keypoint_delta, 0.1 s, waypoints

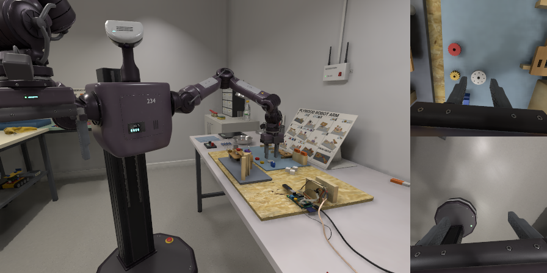R -274 111 321, 0 100 0, -73 0 -68, 110. L 339 354 1007, 0 100 0, 97 0 22, 43. Base. Camera 410, -1 23 97, 100 3 0

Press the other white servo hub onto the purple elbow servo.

R499500500501501500501501500 L499525499502499502503500501 B500500500
